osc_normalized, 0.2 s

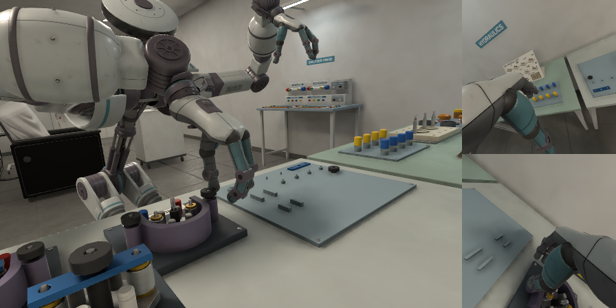R 666 -299 73, 0 0 -100, 98 -20 0, 44, tips 25 21 155, 34 85 155, 9 86 154. L 539 381 347, 0 0 -100, -100 0 0, 119, tips 22 14 152, 30 -130 154, 6 -130 154. Camera 940 -677 241, -55 80 -23, 83 55 -7

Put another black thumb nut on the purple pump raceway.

[0.053, -0.073, -0.001, 0.000, 0.000, 0.000, 0.43, -0.001, 0.029, -0.005, 0.000, 0.000, 0.000, 0.000, 0.000, 0.000, 0.000, -0.001, 0.000, 0.000, 0.000, 0.000, -1.00, 0.000, 0.000, 0.000, 0.000, 0.000, 0.000, 0.000, 0.000, 0.000]
